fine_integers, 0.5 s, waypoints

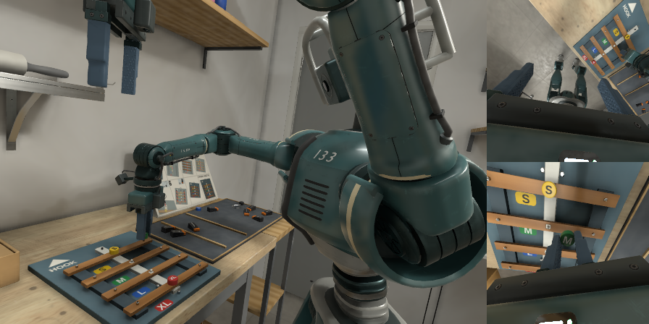R 478 -189 96, -1 0 -100, -21 -98 0, 23. L 468 113 454, 0 0 -100, 0 -100 0, 110. Base. Camera 317 542 425, -11 -98 -15, -99 9 13
47833,-18941,9581,31245,-3268,-134,2256,46752,11252,45442,-31416,-24,-17,11000,0,0,0

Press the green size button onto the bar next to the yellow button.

49329,-15037,6338,31441,-1318,-79,1446,46746,11243,45434,-31422,-23,-8,11000,-86,51,1
